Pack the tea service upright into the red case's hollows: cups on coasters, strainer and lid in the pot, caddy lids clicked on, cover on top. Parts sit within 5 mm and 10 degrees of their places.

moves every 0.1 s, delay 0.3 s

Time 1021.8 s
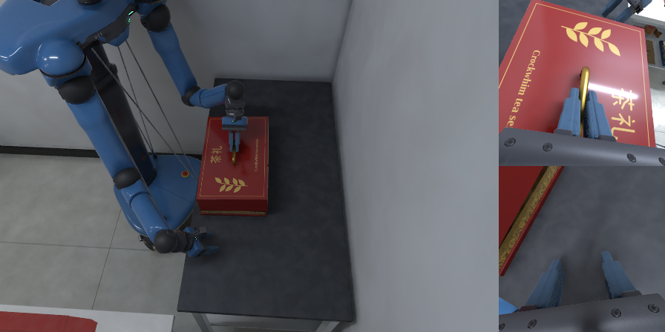C555 R463820385556577531548500412054e384784432 L482788466497571430400500503012e432792548

L500501500500500501500
L499503501
L500505501500500500500
L500507501
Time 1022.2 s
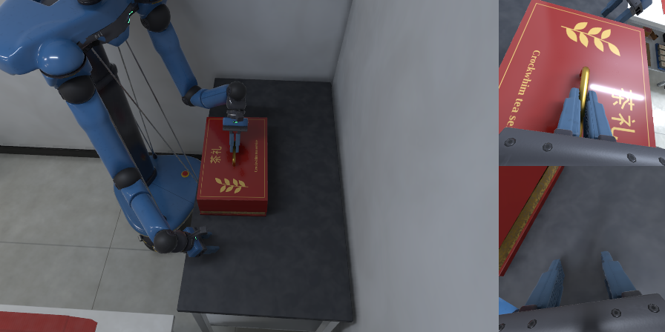C555 R463820385556577531548500412054e384784432 L482789466495571430400495502012e433792548

L499509500
L499509500
L500507501
L500503501
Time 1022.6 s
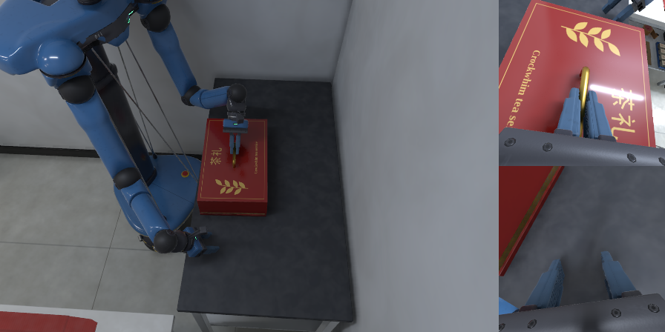C555 R463820385556577531548500412054e384784432 L482793466495571430400495502012e431793549

L500501501
hold
hold
hold
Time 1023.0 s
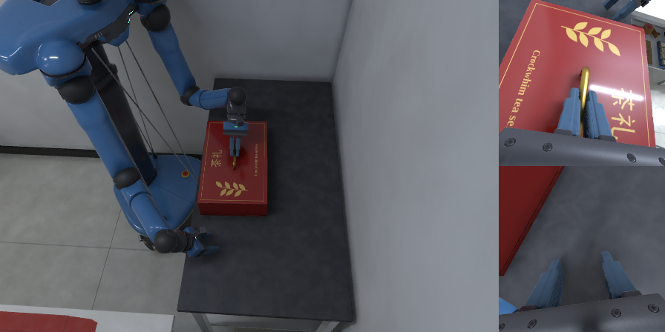C555 R463820385556577531548500412054e384784432 L482795466495572430400495502012e430793550

L499499500500500500519
hold
hold
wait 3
L500496500
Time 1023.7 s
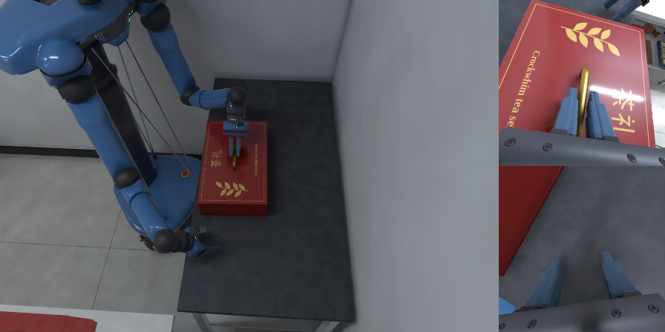C555 R463820385556577531548500412054e384784432 L482795466495572431400495502030e430793550

L500488501
L498478504
L494468508
L490463514
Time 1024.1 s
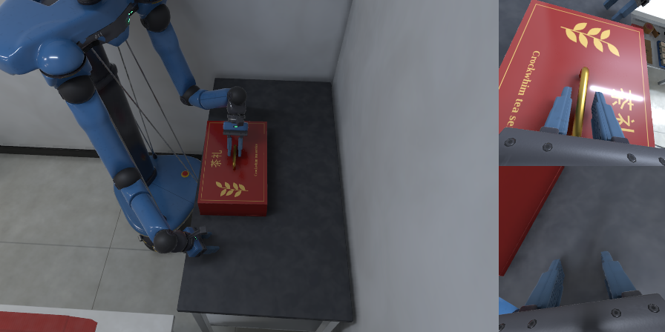C555 R463820385556577531548500412054e384784432 L482794466495572431400494502031e431793549

L485464521
L483472525500500500540
L483482524500500500540
L487493518500500501540
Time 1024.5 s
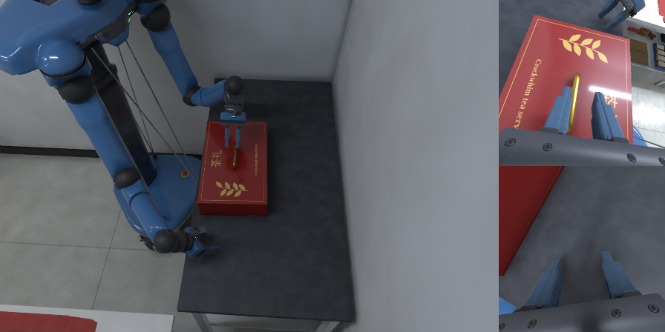C555 R463820385556577531548500412054e384784432 L479782470495572430400495502031e434792547

L493504509500500501540
L498509502500500500540
L500505500500501500540
L500501500500501500540
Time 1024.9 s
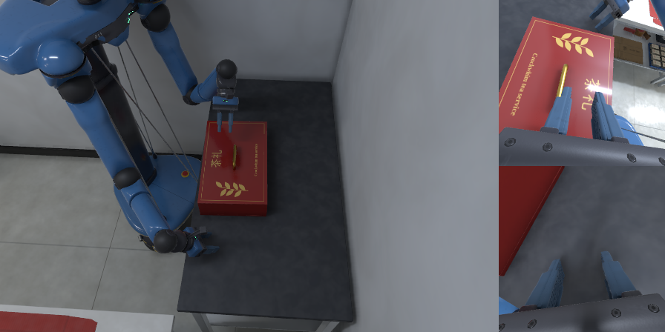C555 R463820385557577531548500412054e384784432 L472774480495571430400495501031e432793551

L500500500500500500540
L500500500501500500540
L500499500501500500530
hold
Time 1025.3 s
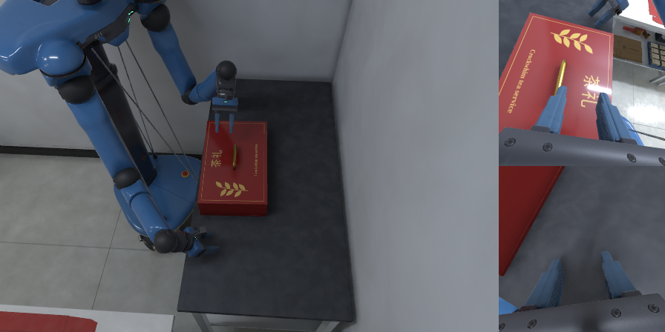C555 R463820385556577531548500412054e384784432 L472776480495571430400495502057e431793551

hold
hold
hold
hold
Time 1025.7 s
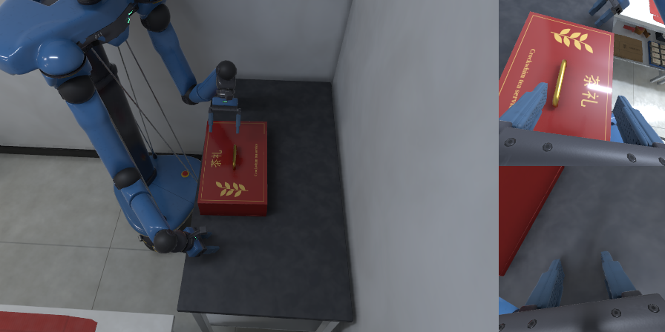C555 R463820385556577531548500412054e384784432 L472776480495572431400495502094e432793551

hold
hold
hold
hold
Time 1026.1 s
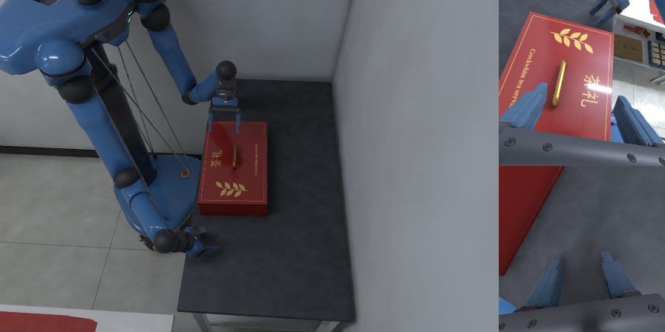C555 R463820385556577531548500412054e384784432 L472775480495572431400495502094e432793551

hold
hold
hold
hold
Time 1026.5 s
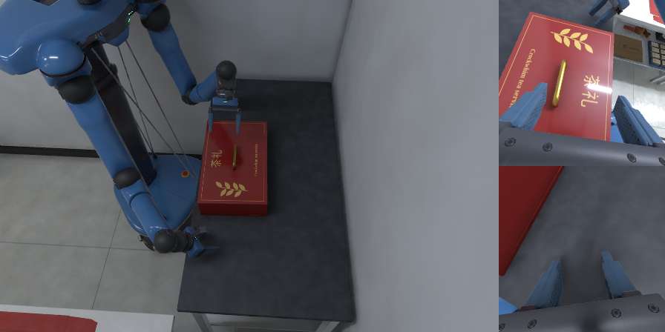C555 R463820385556577531548500412054e384784432 L472775480495572431400495502094e432793551

done
